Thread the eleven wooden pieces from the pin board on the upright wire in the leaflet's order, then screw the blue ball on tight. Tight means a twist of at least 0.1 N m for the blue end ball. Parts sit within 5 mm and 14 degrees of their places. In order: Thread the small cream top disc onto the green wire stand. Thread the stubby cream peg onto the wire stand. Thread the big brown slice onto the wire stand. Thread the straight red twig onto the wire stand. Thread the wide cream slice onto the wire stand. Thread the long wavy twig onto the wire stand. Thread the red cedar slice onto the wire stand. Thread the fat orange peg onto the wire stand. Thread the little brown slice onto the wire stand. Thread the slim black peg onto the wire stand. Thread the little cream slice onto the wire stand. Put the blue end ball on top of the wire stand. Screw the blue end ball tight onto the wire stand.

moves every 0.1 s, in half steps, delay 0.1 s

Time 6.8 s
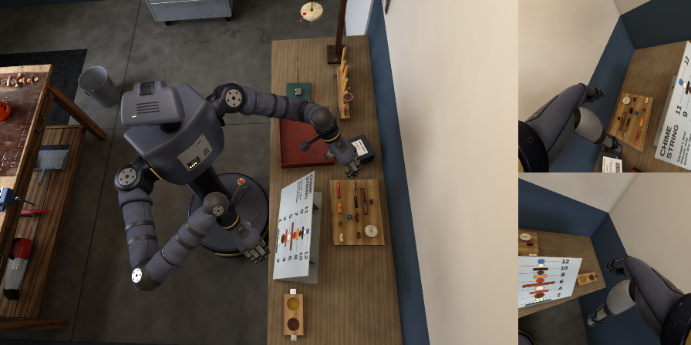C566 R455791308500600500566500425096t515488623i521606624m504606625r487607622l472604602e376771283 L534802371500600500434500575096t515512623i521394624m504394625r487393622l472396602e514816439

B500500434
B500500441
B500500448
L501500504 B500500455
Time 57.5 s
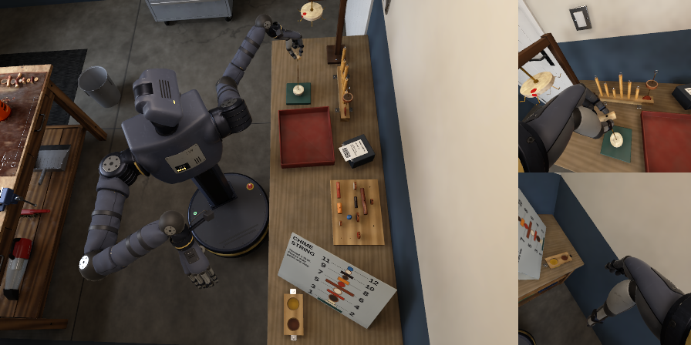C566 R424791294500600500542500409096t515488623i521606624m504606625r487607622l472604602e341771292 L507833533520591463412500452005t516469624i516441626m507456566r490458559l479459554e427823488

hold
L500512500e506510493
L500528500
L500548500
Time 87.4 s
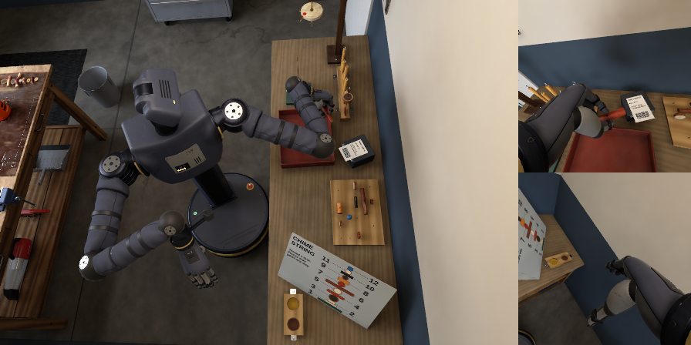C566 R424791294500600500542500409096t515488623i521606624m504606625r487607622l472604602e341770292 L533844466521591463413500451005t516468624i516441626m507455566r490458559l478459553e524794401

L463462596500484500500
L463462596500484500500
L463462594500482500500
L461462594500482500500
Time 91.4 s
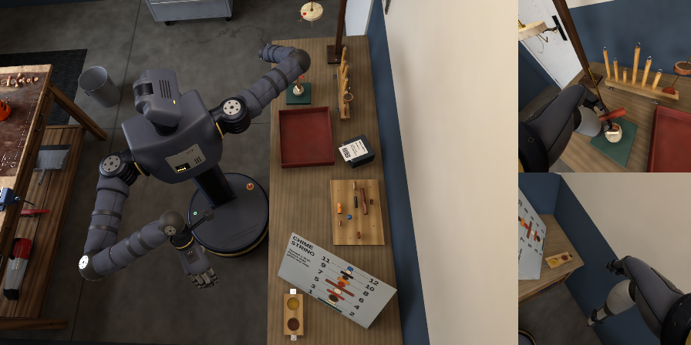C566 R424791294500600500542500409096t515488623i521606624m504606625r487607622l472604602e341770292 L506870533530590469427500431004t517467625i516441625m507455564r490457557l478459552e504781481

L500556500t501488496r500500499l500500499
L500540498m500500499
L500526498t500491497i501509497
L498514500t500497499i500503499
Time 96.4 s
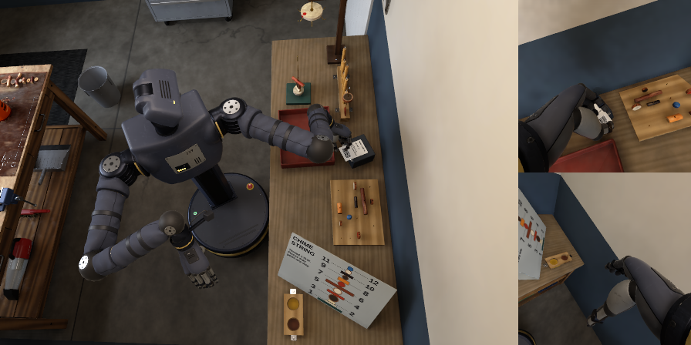C566 R424791294500600500542500409096t515488623i521606624m504606625r487607622l472604602e341770292 L551865420501592461400500497011t515472624i515434625m507457574r490460566l479461559e517775380

L546572435502516500500e493536488
L544570436502516500500e497536497
L537564447500514500500e491550494
L528558461500510498500e481566485
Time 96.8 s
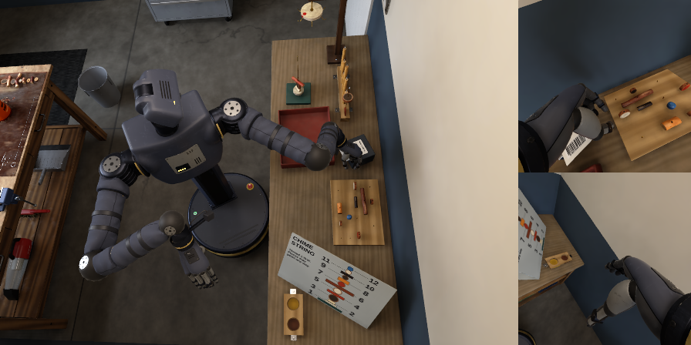C566 R424791294500600500542500409096t515488623i521606624m504606625r487607622l472604602e341770292 L561881406496592462401499510011t515472624i515434625m507457574r490460566l479461559e516785378

L516546477e476566482
L507532489e477554484
L503518497500500500500e482538490
L500510500e487524493
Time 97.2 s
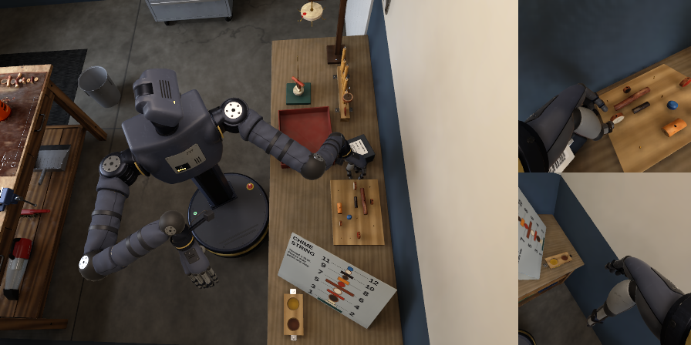C566 R424791294500600500542500409096t515488623i521606624m504606625r487607622l472604602e341770292 L564890401495593463401500513011t515472624i515434625m507457574r490460566l479461559e511797375

hold
hold
hold
hold
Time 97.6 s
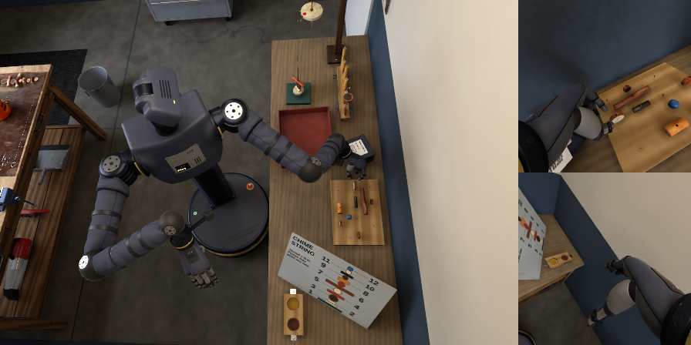C566 R424791294500600500542500409096t515488623i521606624m504606625r487607622l472604602e341770292 L565891401495593463401500513011t515472624i515434625m507457574r490460566l479461559e510798375

L501514488e486520490
L504528476e473540485
L505532479500498500500e470544487
L504532484e473544494
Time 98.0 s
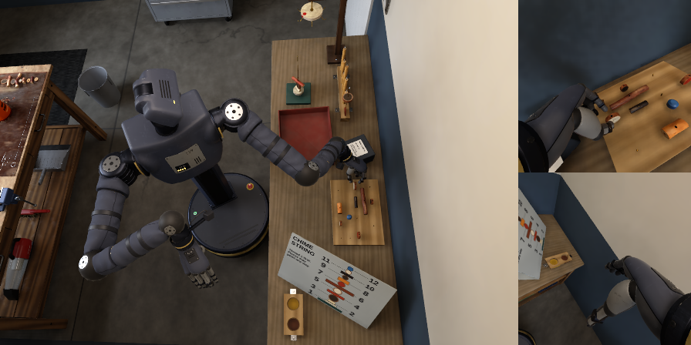C566 R424791294500600500542500409096t515488623i521606624m504606625r487607622l472604602e341770292 L565896397495593463401499513011t515472624i515434625m507457574r490460566l479461559e506805373

L502532492e478540499
L500526500e483530502
L498516501
hold
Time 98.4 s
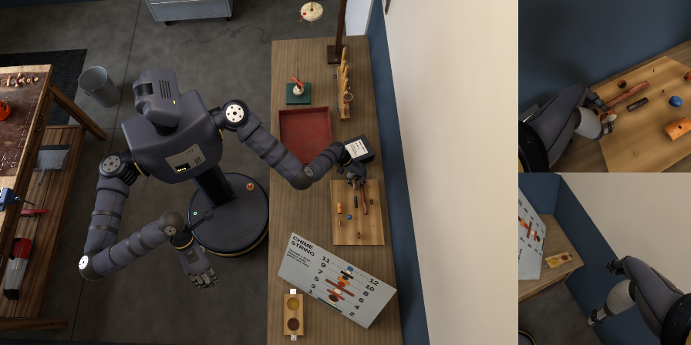C566 R424791294500600500542500409096t515488623i521606624m504606625r487607622l472604602e341770292 L565901396495593462401500513011t515472624i515434625m507457574r490460566l479461559e502812373

L500500500
Lt500496500i500504500
Lt500495500i500505500e493506496
Li500505500
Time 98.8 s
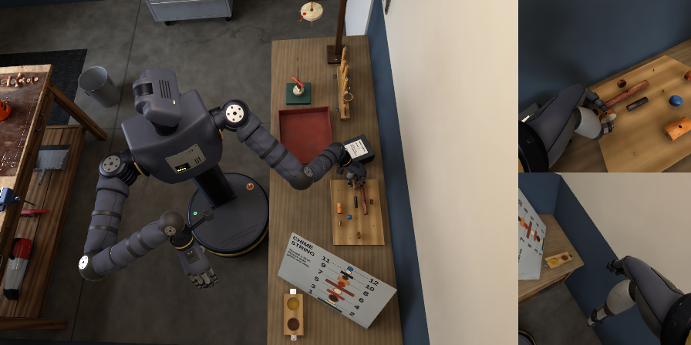C566 R424791294500600500542500409096t515488623i521606624m504606625r487607622l472604602e341770292 L565902396495593462401500513007t515469624i515437626m507457574r490460566l479461559e502813373

Lt500496500i500505500
Lt500496500i501505500
Lt500496500i501506500
Lt500498500
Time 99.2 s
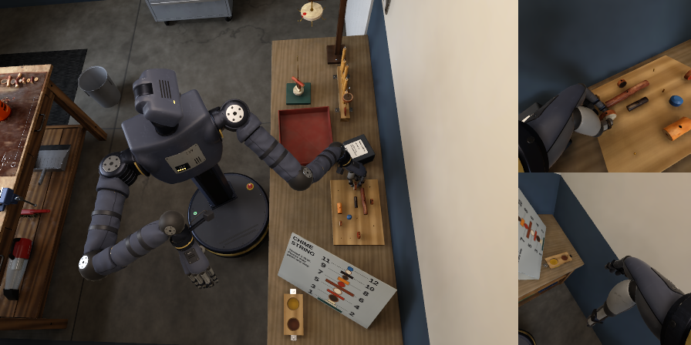C566 R424791294500600500542500409096t515488623i521606624m504606625r487607622l472604602e341770292 L565901396495593463401500513000t515465625i516442626m507457574r490460566l479461559e502813373

Lt501494498i501506498m500500499
Lt501488496i502512495m500500497r500500497l501500498
Lt502483493i503516492
Li503516493m500500497r500500497l501500497
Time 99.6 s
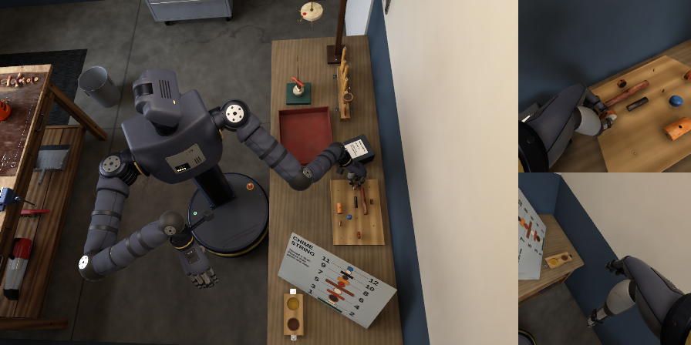C566 R424791294500600500542500409096t515488623i521606624m504606625r487607622l472604602e341770292 L565902396495593463401500513000t515464624i517444625m507457572r490460564l479461558e502813373

Lt502483494i502516494m500500497r500500497e490512498
Lm500500497r500500497l501500497
Lm500500497r500500497
Li503517493m500500497r500500497l500500498
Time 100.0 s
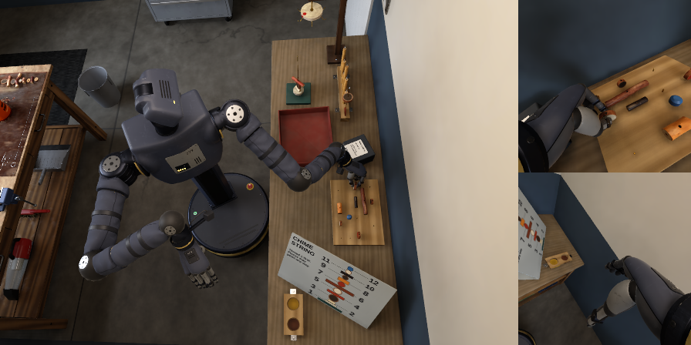C566 R424791294500600500542500409096t515488623i521606624m504606625r487607622l472604602e341770292 L565902396495593463401500513000t514463624i516444626m507457568r491460560l480461554e500814373

hold
Lt503484494m500500497r499499498l500499498
L500498500e494506499
L500488500e485510492
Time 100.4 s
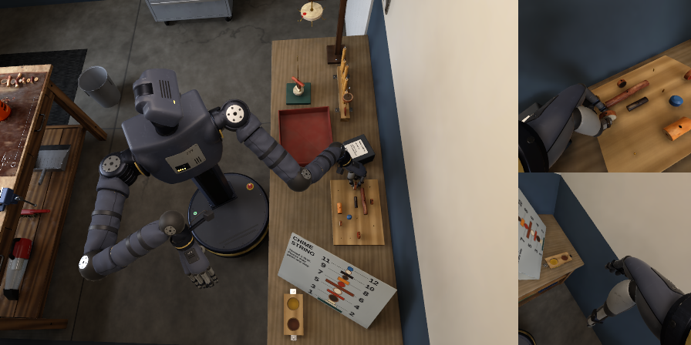C566 R424791294500600500542500409096t515488623i521606624m504606625r487607622l472604602e341770292 L565901396495593462401500513000t514463624i516444625m507456565r490460558l479460552e500815373

L500472502t504484494m500499498r500499499l500499499e482506488
L497452503
L497436512
L494426534500492500500r500498499l500499499
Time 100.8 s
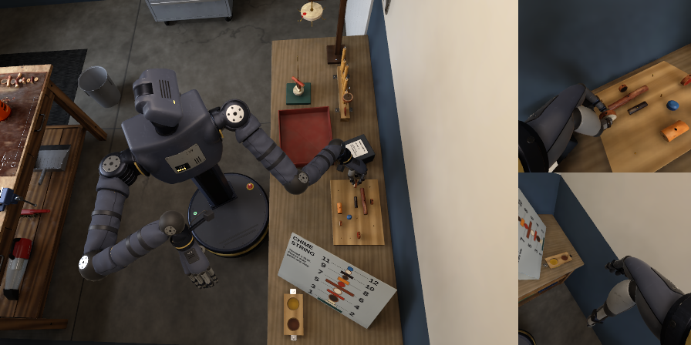C566 R424791294500600500542500409096t515488623i521606624m504606625r487607622l472604602e341770292 L565891398495593463401500513000t515463624i516444625m507455563r490459557l478459551e498813369

L488422559500484500500e516462492
L486424575500480500500e526464504
L484430583500480500500e528472513
L484430585500480500500e530476520
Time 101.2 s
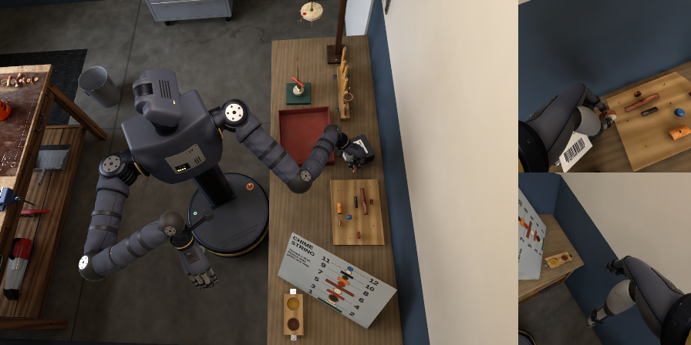C566 R424791294500600500542500409096t515488623i521606624m504606625r487607622l472604602e341770292 L563875413501593463400500498000t515463624i516444625m507455563r490457556l478458551e502805369

L484432583500480502500e533476524
L483434582500480502500e534480531
L478436585500480500500e533482535
L471440588500480500500e533486541
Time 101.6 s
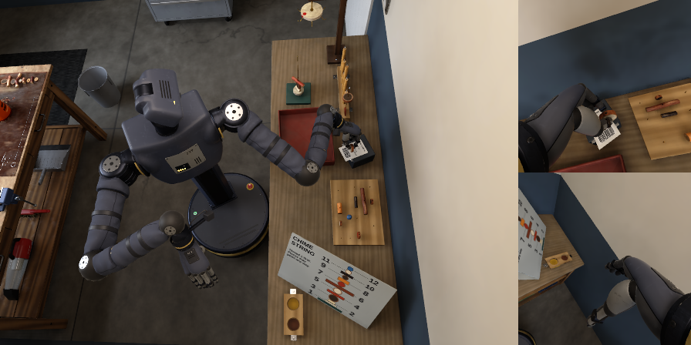C566 R424791294500600500542500409096t515488623i521606624m504606625r487607622l472604602e341770292 L559860432507593463402500482000t515463624i516444625m507455563r490457556l478458551e510801375

L467444589500480500500e540476549
L463450588500480500500e540474555
L459454587498480500500e537484562
L456458588500480500500e532494565
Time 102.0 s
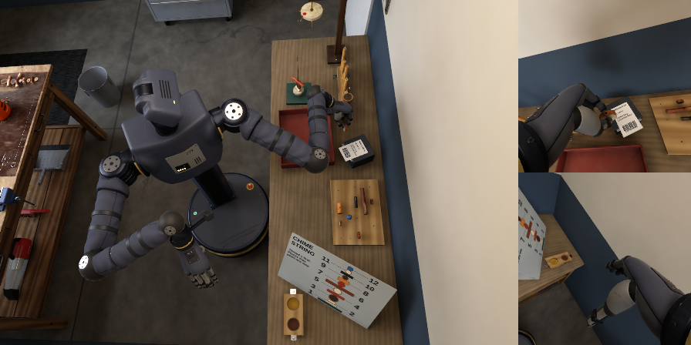C566 R424791294500600500542500409096t515488623i521606624m504606625r487607622l472604602e341770292 L551848452513593464406501467000t515463624i516444625m507455563r490457556l478458551e518796387

L452460591500480502500
L450462591500480502500
L452462589500482500500
L452462589500482500500
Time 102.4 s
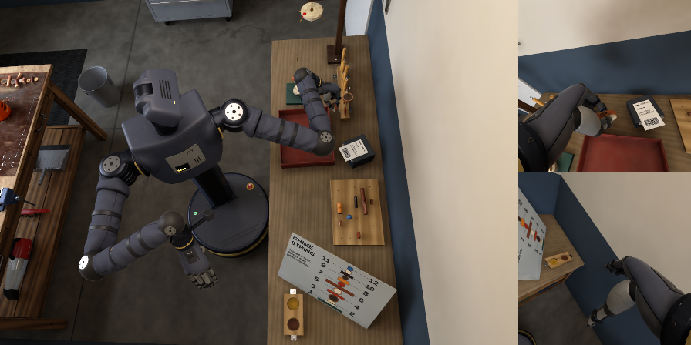C566 R424791294500600500542500409096t515488623i521606624m504606625r487607622l472604602e341770292 L540839472518593467412500453000t515463624i516444625m507455563r490457556l478458551e524795403

L450462589500480500500
L450462589500480500500
L452462589500480500500
L452464589500480502500
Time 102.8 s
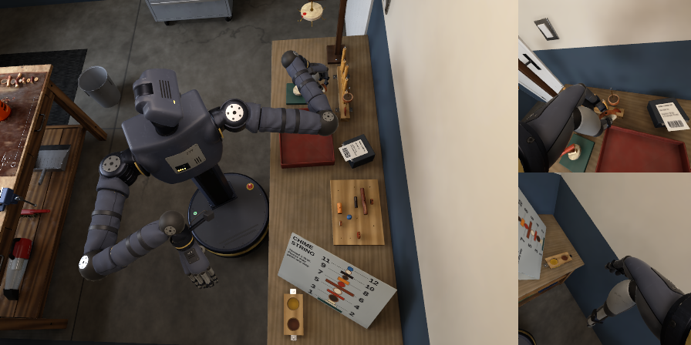C566 R424791294500600500542500409096t515488623i521606624m504606625r487607622l472604602e341770292 L530831492523593470420500440000t515463624i516444625m507455563r490457556l478458551e527792423

L450468589500480500500
L451476585502486500500
L452484581502492500500
L455492578
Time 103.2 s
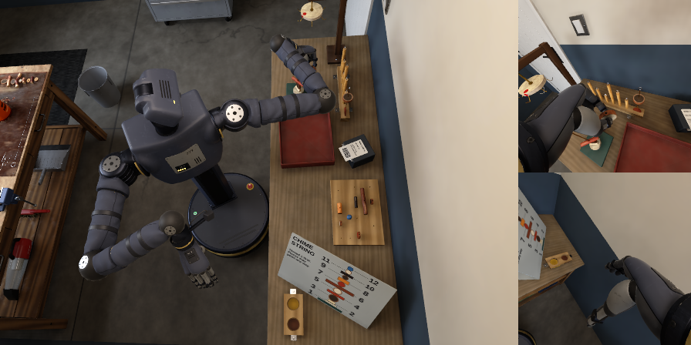C566 R424791294500600500542500409096t515488623i521606624m504606625r487607622l472604602e341770292 L519826511526593472427500432000t515463624i516444625m507455563r490457556l478458551e525785443

L455498576
L454502573
L457502570
L467502554
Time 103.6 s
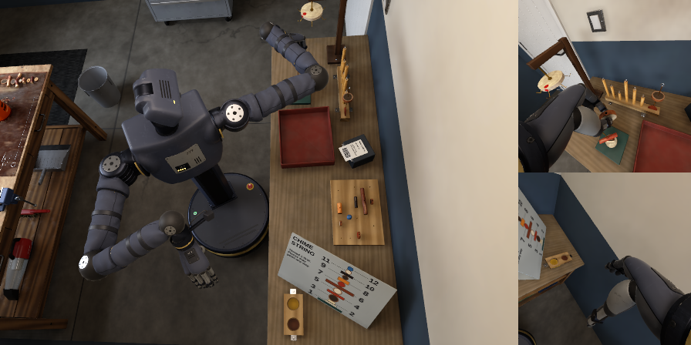C566 R424791294500600500542500409096t515488623i521606624m504606625r487607622l472604602e341770292 L509826528526593472427500432000t515463624i516444625m507455563r490457556l478458551e518777462

L477500536
L490500518
L497500503
hold
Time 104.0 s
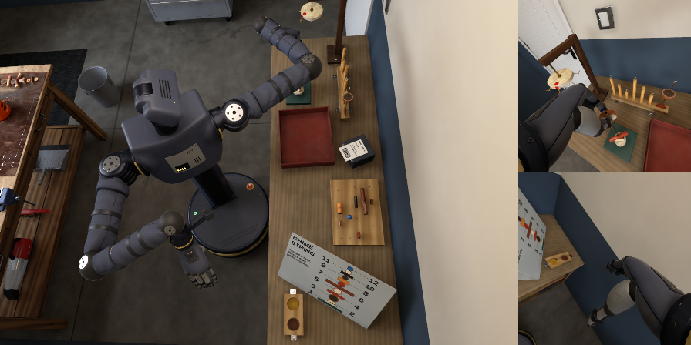C566 R424791294500600500542500409096t515488623i521606624m504606625r487607622l472604602e341770292 L506826533526593473427500432000t515463624i516444625m507455563r490457556l478458551e515774467

L500500500500498500500
hold
hold
L500506500
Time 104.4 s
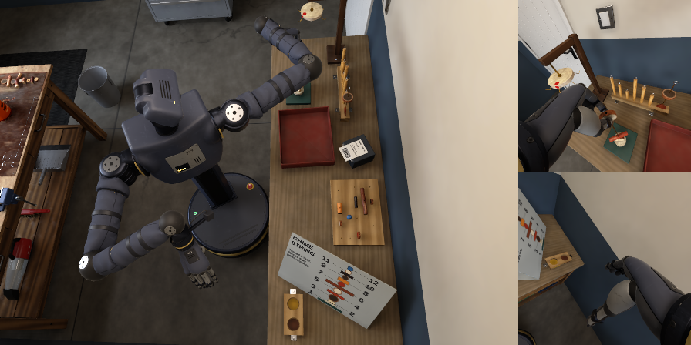C566 R424791294500600500542500409096t515488623i521606624m504606625r487607622l472604602e341770292 L506826533526593473428500431000t515463624i516444625m507455563r490457556l478458551e515774467

L500510498
L500512498
L500512500
L500510500
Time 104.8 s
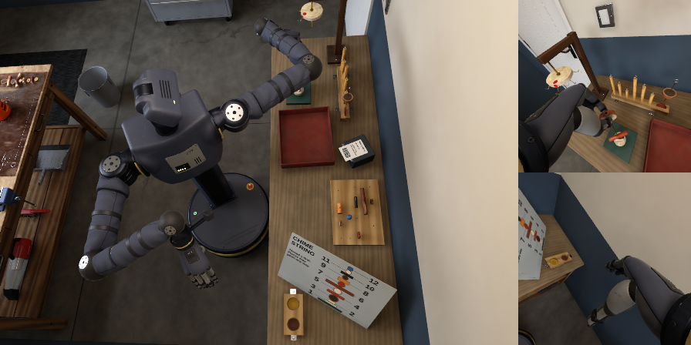C566 R424791294500600500542500409096t515488623i521606624m504606625r487607622l472604602e341770292 L506828533526593473428500431000t515463624i516444625m507455563r490457556l478458551e515775467

L500510500
hold
L500502500
hold
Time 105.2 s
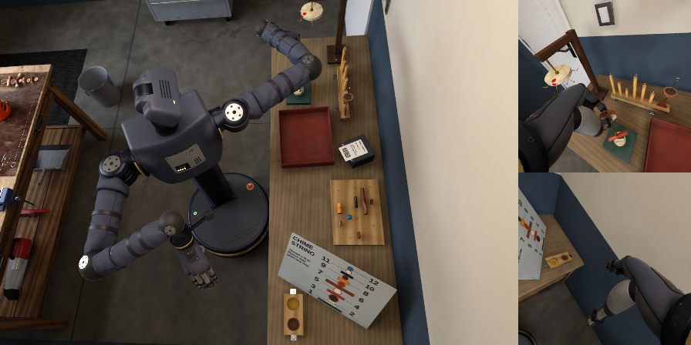C566 R424791294500600500542500409096t515488623i521606624m504606625r487607622l472604602e341770292 L506830533526593473428500431000t515463624i516444625m507455563r490457556l478458551e515775467

hold
L498512500
L498524500
L500530500
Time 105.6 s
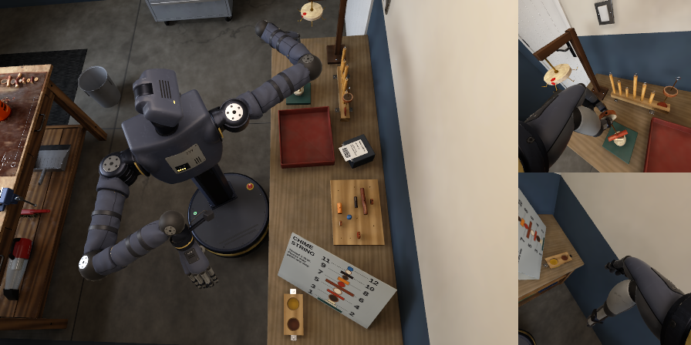C566 R424791294500600500542500409096t515488623i521606624m504606625r487607622l472604602e341770292 L506833533526593473428500431000t515463624i516444625m507455563r490457556l478458551e515775467

L500536500
L500550500
L500564500
L500578500
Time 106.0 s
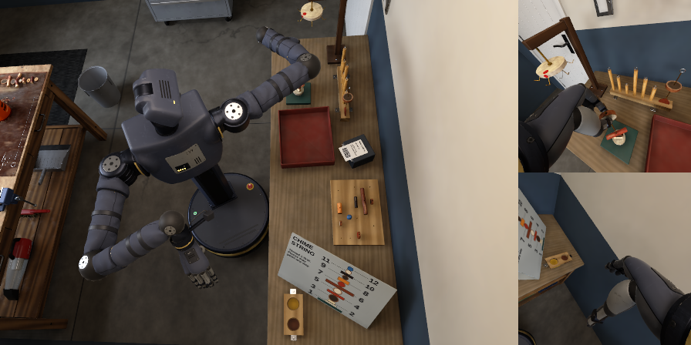C566 R424791294500600500542500409096t515488623i521606624m504606625r487607622l472604602e341770292 L506844533526593473428500431000t515463624i516444625m507455563r490457556l478458551e513775470

L500586500
L500588500
L500584500
L500572500e481522520
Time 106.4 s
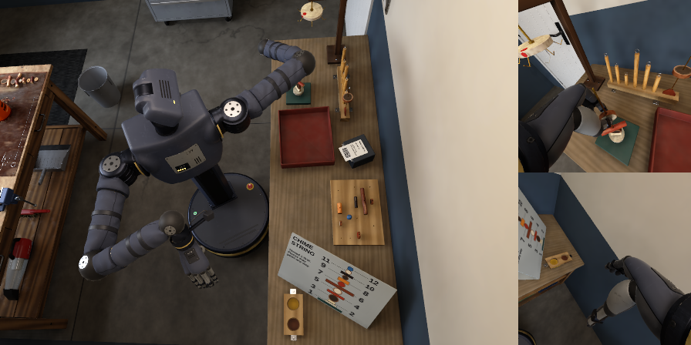C566 R424791294500600500542500409096t515488623i521606624m504606625r487607622l472604602e341770292 L506863533526592472428500431000t515463624i516444625m507455563r490457556l478458551e508778476

L500560500
L500542500
L500528498t502488496i502513495
L499514498t501496499i501504499
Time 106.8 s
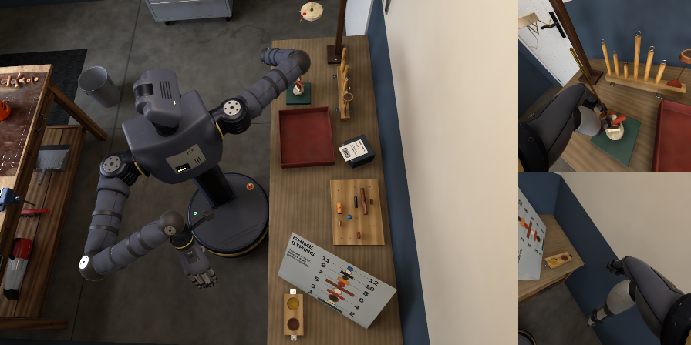C566 R424791294500600500542500409096t515488623i521606624m504606625r487607622l472604602e341771292 L506873533526593473428500431000t515464624i516444625m507455563r490457556l478458551e505782479

L500504500t500501500i500499500
Lt500502500i500498500
Lt500503500i499497500
Lt500504500i499496500
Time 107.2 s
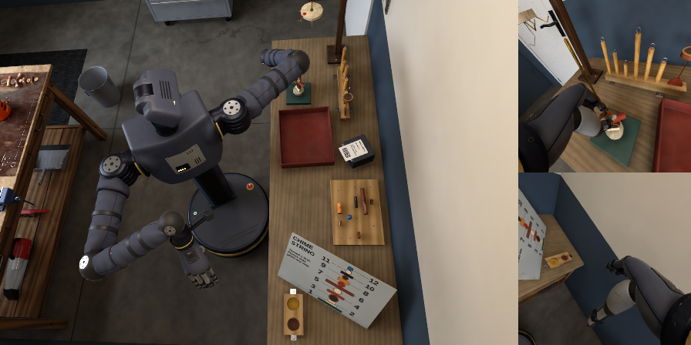C566 R424791294500600500542500409096t515488623i521606624m504606625r487607622l472604602e341771292 L506874533526593473428500431003t515466624i516442626m507455563r490457556l478458551e505782480

Lt500505500i499494500m500499503r500500503l500502504
Lm500501504r500501504l500501503
Lm500501508r500502507l501502506
Lm499500505r500501504l500500503
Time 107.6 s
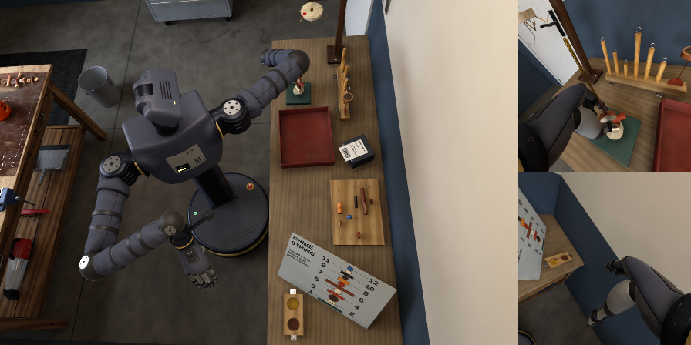C566 R424791294500600500542500409096t515488623i521606624m504606625r487607622l472604602e341771292 L506874533526593473428500431010t515471624i515436626m507456568r490459561l478460555e505782480

Lm499499504r499499503l500500503
Lm500500502r500500502l500500502
Lm500500502r500500502
Lm500500502
Lm500500502r500501501l501500501
L498498501t500503501i500497500r500501501
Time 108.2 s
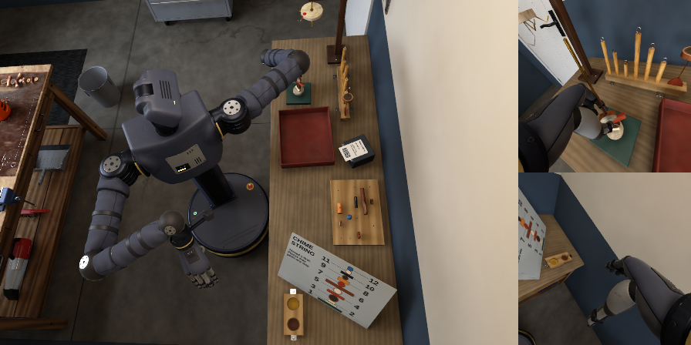C566 R424791294500600500542500409096t515488623i521606624m504606625r487607622l472604602e341771292 L506874533526593473428500431011t515471624i515435626m506456573r490459565l478460559e505782480

L487492511r500501501
L474486525t500502500i500498500
L451484540
L431486541l500501500
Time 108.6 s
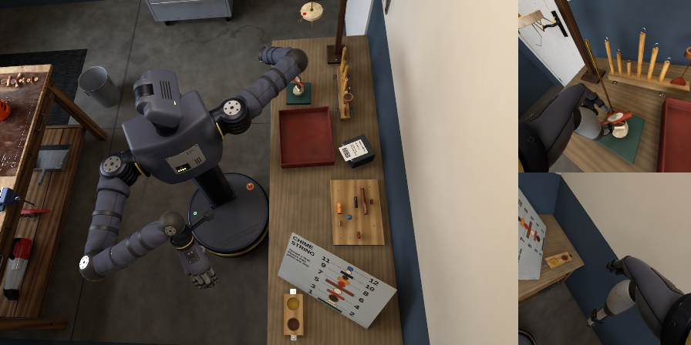C566 R424791294500600500542500409096t515488623i521606624m504606625r487607622l472604602e341771292 L500871538526593473428500431014t515474624i515433626m506456574r490460566l479460559e501782484

L422488500
L426484449
L445478421500502500500
R501502496 L467474412
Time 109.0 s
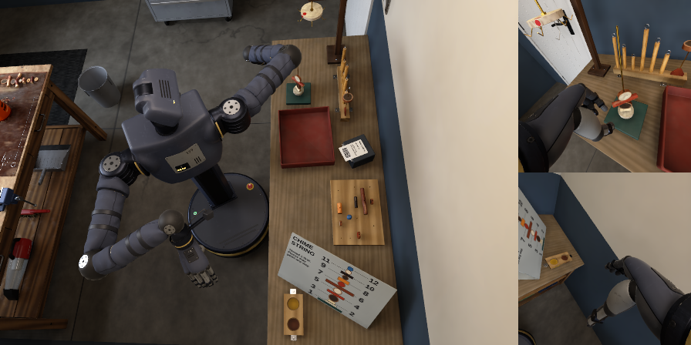C566 R423791294500600500542500409096t515488623i521606624m504606625r487607622l472604602e341771292 L485868531526593473427500431014t515474624i515433626m506456574r490460566l479461559e499781485

L508468416498504500500
L547462425498506500500
L566462429498508500500
R502500499 L574464431498508500500
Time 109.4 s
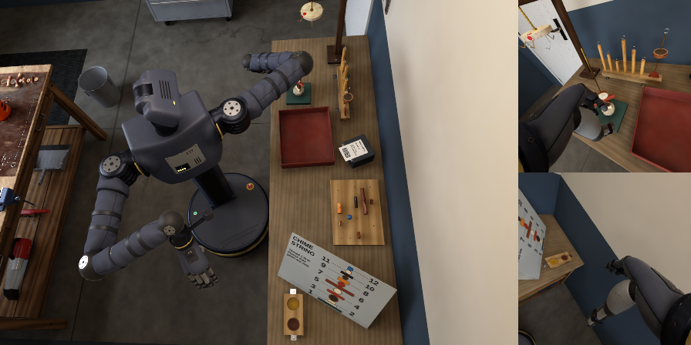C566 R423791294500600500542500409096t515488623i521606624m504606625r487607622l472604602e341771292 L492860514525593472425500434014t515474624i515433626m506456574r490460566l479461559e512779471

L574468429498506500500
L572472429498506500500
L571476426498506500500
L569482424498506500500
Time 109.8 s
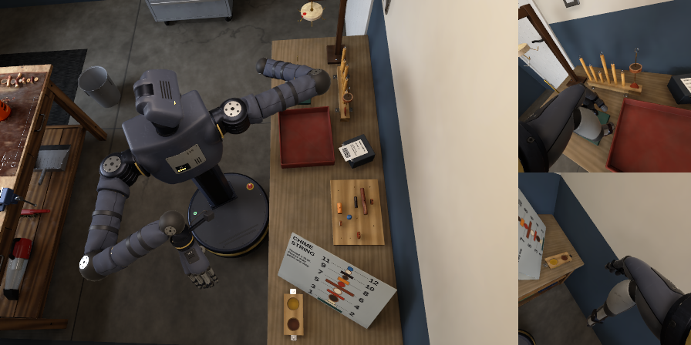C566 R424791294500600500542500409096t515488623i521606624m504606625r487607622l472604602e341771292 L508853498524593470422500437014t515474624i515433626m506456574r490460566l479461559e525780448

L570490422499506498500
L568494420499506498500
L568496420498506500500
L566498419498506500500
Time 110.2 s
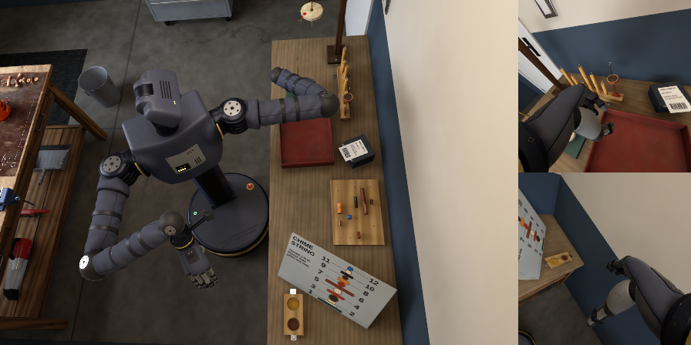C566 R424791294500600500542500409096t515488623i521606624m504606625r487607622l472604602e341771292 L523851480523592468419500441014t515474624i515433626m506456574r490460566l479461559e529778422

L567500417498506500500
L566500419500506500500
L566500419500506498500
L566500419499506498500
